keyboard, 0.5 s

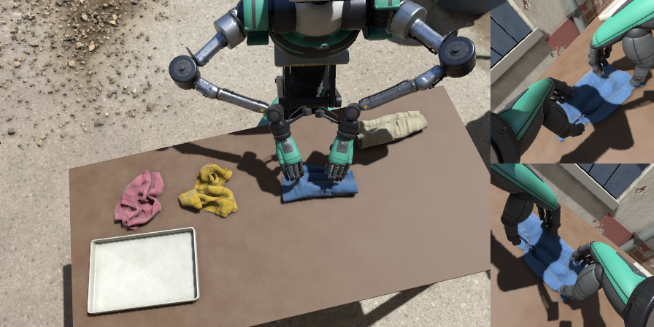R 88 1295 578, 13 98 -13, 28 -17 -95, 58, tips 15 9 125, 21 81 126, 4 85 126, -13 82 122, -28 86 110. L 205 1295 571, -13 98 -13, 25 16 96, 64, tips 14 -7 124, 23 -87 127, 2 -85 126, -12 -81 123, -28 -86 110. Base. Camera 2154, -6 91 42, 100 7 0

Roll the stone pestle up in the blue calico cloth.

R> d24 r21 w7 k5 e3 l6 z3 ring 1 2 0 L> d11 r17 w14 k5 q2 j5 x1 thumb 1 -1 1 index -1 4 -2 middle 0 0 -1 ring -1 -2 0
